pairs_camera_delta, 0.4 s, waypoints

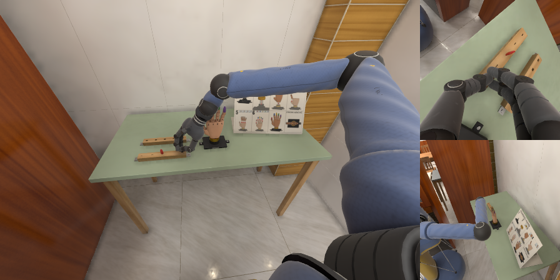R -144 38 741, -53 66 54, -66 -72 23, 0, tips 0 -5 174, 15 3 176, -15 7 177. Base. Head -18 39. Camera 564, 0 -77 -64

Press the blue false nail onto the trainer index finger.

position x=+28 y=-56 z=-24 rotation rx=+0.2 ry=-0.1 rz=-0.1 thumb thumb_x=+0 thumb_y=+23 thumb_z=-14 index index_x=+0 index_y=-19 index_z=-10 middle middle_x=+0 middle_y=-21 middle_z=-11 | base forward=+0 left=+0 turn_left=+0.0 | head pan=+0.1 tilt=+0.0
